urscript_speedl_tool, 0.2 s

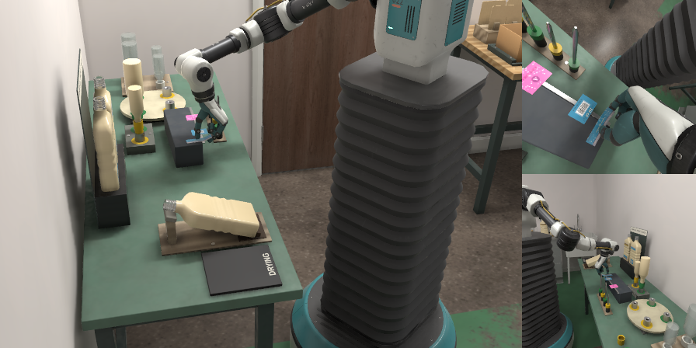R -159 901 1644, -40 91 -10, 88 41 24, 14, tips 15 26 124, 15 66 125, 6 44 73, -10 40 65, -22 39 59. Base. Camera 987, 1 53 85, 100 -1 0

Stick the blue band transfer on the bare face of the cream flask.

speedl(in_tool([-0.001, -0.006, -0.008, 0.00, 0.00, 0.00]), a=5)
rq_move(230)
set_thumb([0.000, 0.006, 0.000])
set_index([0.001, -0.015, 0.001])
set_middle([0.000, 0.000, 0.000])
set_ring([0.000, 0.000, 0.000])
set_little([0.000, 0.000, 0.000])
set_base([0.000, 0.000, 0.00])
